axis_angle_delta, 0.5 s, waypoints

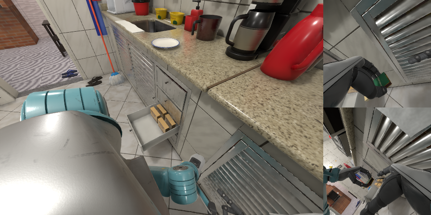R 383 -36 287, -51 86 7, 86 51 1, 70, tips 15 -12 123, 21 106 124, 5 40 64. L 396 98 299, 5 -9 -99, -90 -44 0, 31, tips 16 -22 124, 21 -68 125, 4 -68 125. Camera 216 68 829, 34 58 -74, 86 -51 0

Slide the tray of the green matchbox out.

right position: 1.6 -3.6 0.1; rotation: 0.92 0.14 0.36 0.2; thumb: 0.0 0.0 0.0; index: 0.0 0.0 0.0; middle: 0.0 0.0 0.0
left position: 1.2 11.6 -3.2; rotation: 0.74 -0.01 0.67 1.2; gripper: 1.6; thumb: 0.0 -1.6 -0.4; index: -0.1 0.9 -0.2; middle: 0.1 0.4 -0.2
